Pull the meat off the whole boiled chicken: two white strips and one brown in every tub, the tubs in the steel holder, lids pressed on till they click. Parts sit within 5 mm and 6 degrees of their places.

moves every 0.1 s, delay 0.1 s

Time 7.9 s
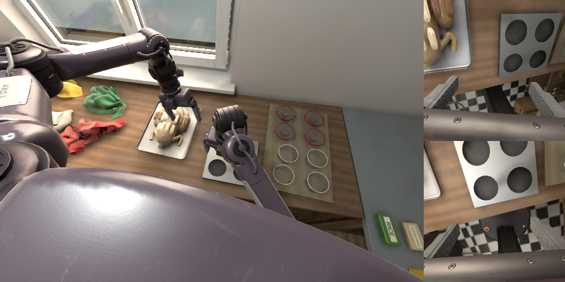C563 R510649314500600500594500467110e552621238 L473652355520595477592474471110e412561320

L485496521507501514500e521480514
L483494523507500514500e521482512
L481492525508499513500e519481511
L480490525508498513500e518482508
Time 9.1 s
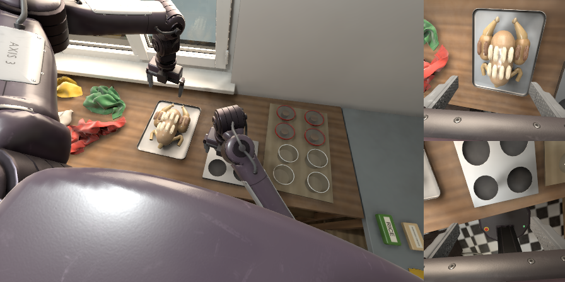C563 R510649314500600500594500467110e552621238 L451640383476597505594525478110e427540327

L498496501
L500498499500500501500
hold
hold
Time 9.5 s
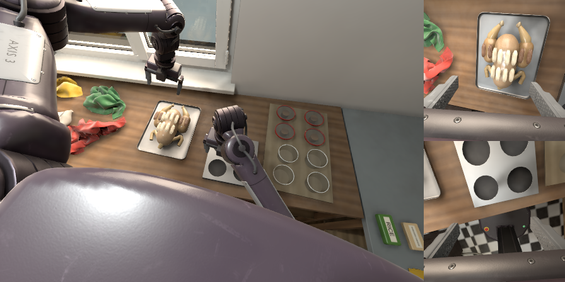C563 R510649314500600500594500467110e552621238 L451640384475597505594526478110e428540328

L500499498
hold
hold
L500498497
L500498496
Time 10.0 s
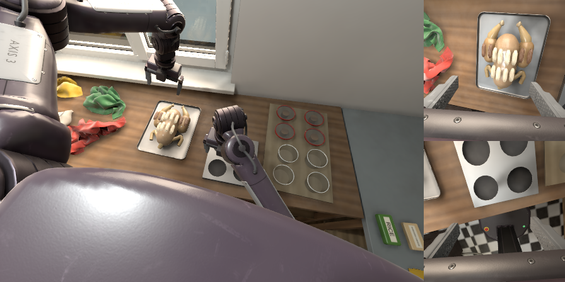C563 R510649313500600500594500467110e552621238 L451640384475597505594526478110e427540327

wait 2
L501498498
hold
R501499499
R502498504503500499500
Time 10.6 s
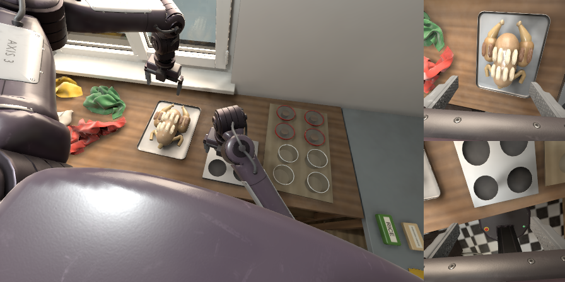C563 R510649313500600500594500467110e552621238 L451639383475597505594526478110e427540327

R505496511507499497500
R508493519512499494500e511498510
R509490528516498493500e516496513
R509487534520496493500e522493517
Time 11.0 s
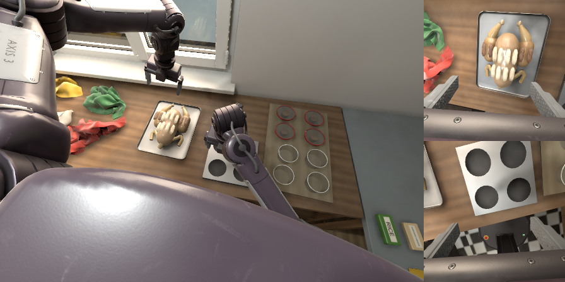C563 R512647319505599510595498467110e555620240 L451639383475597505594526478110e427540327

R508483539524495493500e528490520
R506479540526493493500e532487522
R503478539526491495500
R500479535524488497500
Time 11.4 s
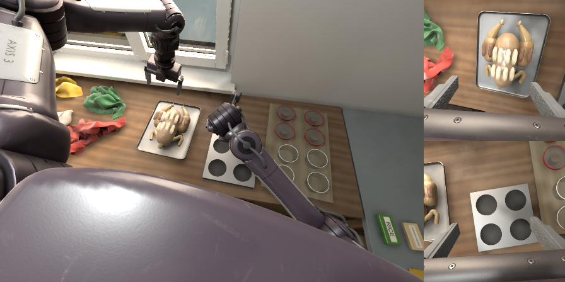C563 R515641336514589543597498474110e568616248 L450639383475597505594526478110e427540327

R499483528521486499500e540473522
R500490519517484500500e543468521
R505499510511483501500e543464517
R513508501504484502500e541461512
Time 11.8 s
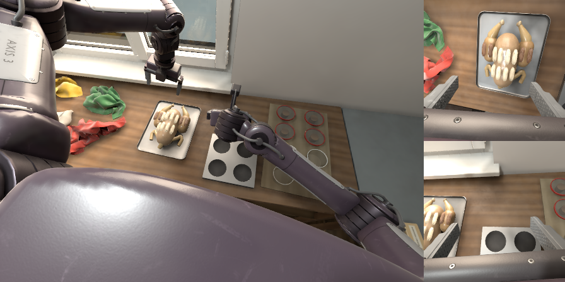C563 R515634349502569572600500497110e590600260 L450639383475597505594526478110e426540327

R524515491496487502500e539458508
R537521483490490502500e537456503
R549523476485495501500e534456499
R559521469481501500500e530457495
